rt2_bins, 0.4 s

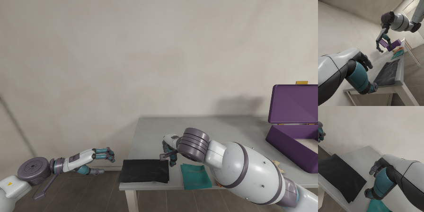R 659 -52 928, 14 4 -99, 96 23 15, 55, tips 21 20 153, 30 96 154, 6 96 155. L 641 263 888, 34 -58 -74, -35 65 -67, 56, tips 21 -20 153, 30 -96 154, 6 -96 154. Base. Head 0 24. Camera 239 0 1388, 91 0 -41, 0 -100 0

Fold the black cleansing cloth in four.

0 128 128 128 128 128 128 136 128 128 128 128 128 128 128 128 128 131 125 127 126 128 119 135 128 128 128 128 128 128 128 128 128 128 128 128 128 128
